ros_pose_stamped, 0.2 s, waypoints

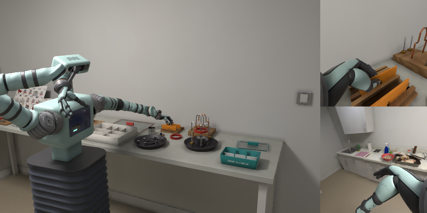R 362 -363 1360, 74 10 -67, 3 -99 -12, 81, tips 13 -10 103, 18 89 104, 3 90 105. L 317 820 926, 64 -13 -76, -25 -97 -5, 0, tips 15 -37 102, 19 -49 104, 4 -46 102. Base. Camera 1031 -1222 1633, -35 90 -25, 93 36 -2
right_pose: {position: {x: 0.3625, y: -0.3631, z: 1.3598}, orientation: {x: -0.913, y: 0.010, z: -0.404, w: 0.061}}
right_gripper: {position: 0.0806}
right_thumb: {thumb_x: 0.0126, thumb_y: -0.0103, thumb_z: 0.1033}
right_index: {index_x: 0.0178, index_y: 0.0890, index_z: 0.1043}
right_middle: {middle_x: 0.0034, middle_y: 0.0896, middle_z: 0.1053}
left_pose: {position: {x: 0.3173, y: 0.8201, z: 0.9261}, orientation: {x: 0.928, y: -0.127, z: 0.349, w: 0.020}}
left_gripper: {position: 0.0000}
left_thumb: {thumb_x: 0.0149, thumb_y: -0.0367, thumb_z: 0.1023}
left_index: {index_x: 0.0186, index_y: -0.0489, index_z: 0.1035}
left_middle: {middle_x: 0.0037, middle_y: -0.0464, middle_z: 0.1017}
base: {forward: 0.0000, left: 0.0000, turn_left: 0.000}

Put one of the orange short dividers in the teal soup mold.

right_pose: {position: {x: 0.3625, y: -0.3627, z: 1.3600}, orientation: {x: -0.913, y: 0.010, z: -0.403, w: 0.060}}
left_pose: {position: {x: 0.3173, y: 0.8201, z: 1.0061}, orientation: {x: 0.926, y: -0.134, z: 0.351, w: 0.024}}
left_thumb: {thumb_x: 0.0160, thumb_y: -0.0517, thumb_z: 0.0947}
left_index: {index_x: 0.0177, index_y: -0.0407, index_z: 0.1004}
left_middle: {middle_x: 0.0044, middle_y: -0.0399, middle_z: 0.0981}
base: {forward: -0.0007, left: 0.0008, turn_left: 0.000}
